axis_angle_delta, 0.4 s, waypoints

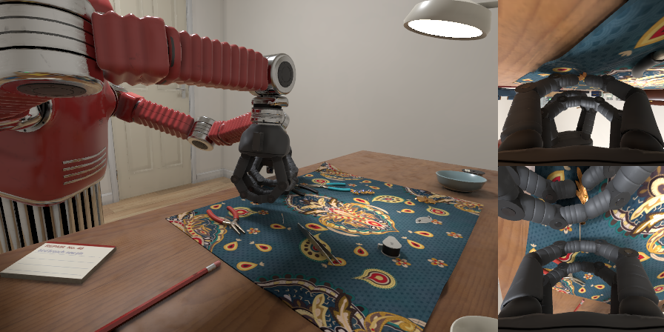R 618 -256 23, -4 -9 -100, 94 -34 -1, 0, tips 19 -5 131, 18 4 132, -18 5 133, -18 -6 133. L 646 -195 20, -3 -80 -60, 100 -4 0, 7, tips 18 12 131, 18 -11 131, -18 -5 131, -18 6 131. Camera 594 -757 222, 0 97 -25, 100 1 2

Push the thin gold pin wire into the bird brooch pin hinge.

right position: 0.0 0.1 -0.4; rotation: -0.11 0.04 -0.99 7.4; gripper: 0.0; thumb: 0.0 0.4 -0.3; index: 0.0 -0.8 -0.5; middle: 0.0 -0.9 -0.5; ring: 0.0 0.9 -0.5
left position: 0.0 -0.2 -0.3; gripper: 0.0; thumb: 0.0 -0.6 -0.4; index: 0.0 0.8 -0.5; middle: 0.0 1.0 -0.6; ring: 0.0 -1.1 -0.6
